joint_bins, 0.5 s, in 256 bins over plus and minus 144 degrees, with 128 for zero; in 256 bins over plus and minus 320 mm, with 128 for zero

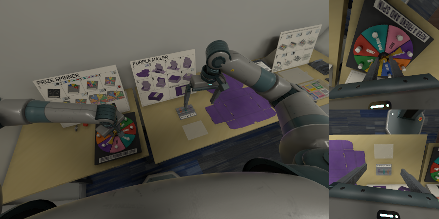R joints 53 46 -49 130 -103 115 -107, 462 -243 1019, 0 0 -100, 0 100 0, 128. L joints 73 40 -110 127 50 -85 139, 461 219 849, 18 18 -97, -70 72 1, 36. Torso joints 805. Base. Camera 125 -12 1517, 55 -9 -83, -17 -99 0

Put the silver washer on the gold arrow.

128 128 128 128 128 128 128 255 131 132 129 130 131 129 122 72 128 128 128 128
